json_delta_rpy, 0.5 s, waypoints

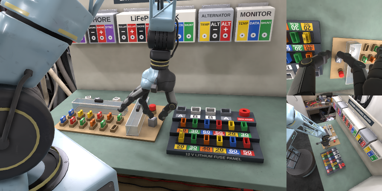R 559 148 100, -6 9 -99, -49 87 10, 16, tips 0 -21 176, 30 124 157, 0 18 178, -30 124 157. Camera -12 -388 527, 63 66 -41, 70 -71 -6

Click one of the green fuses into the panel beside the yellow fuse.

{"arm": {"position": {"x": -23.1, "y": 178.2, "z": -16.2}, "rotation": {"roll": -1.8, "pitch": -1.2, "yaw": -1.8}, "thumb": {"thumb_x": 0.0, "thumb_y": -0.2, "thumb_z": -0.1}, "index": {"index_x": 0.0, "index_y": 0.0, "index_z": -0.1}, "middle": {"middle_x": 0.0, "middle_y": -0.6, "middle_z": 0.0}, "ring": {"ring_x": 0.0, "ring_y": 0.0, "ring_z": -0.1}}}
